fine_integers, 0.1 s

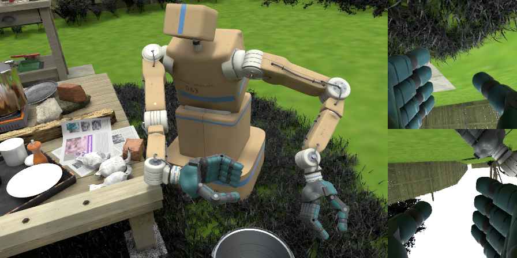R 660 316 518, -26 95 -17, -96 -24 11, 66, tips 0 -47 180, 43 45 184, 14 45 184, -14 45 184, -43 45 184. L 498 638 270, 52 44 -73, -56 82 10, 63, tips 0 46 181, 43 -43 183, 14 -43 183, -14 -43 183, -43 -43 183. Camera 1421 563 1217, -77 -38 -51, -40 91 -7
65996,31588,51758,-14939,12853,13725,6564,0,-4650,18044,4273,4494,18360,1424,4494,18360,-1425,4494,18360,-4273,4494,18360,49803,63813,27047,-6690,23363,3984,6325,0,4575,18051,4273,-4329,18329,1424,-4329,18329,-1425,-4329,18329,-4273,-4329,18329

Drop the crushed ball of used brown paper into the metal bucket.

66565,31177,52277,-14647,14412,14214,9916,0,-6550,18044,4273,6294,18360,1424,6294,18360,-1424,6294,18360,-4273,6294,18360,49801,63813,27046,-6695,23362,3982,6358,0,4635,18058,4273,-4338,18322,1424,-4338,18322,-1424,-4338,18322,-4273,-4338,18322
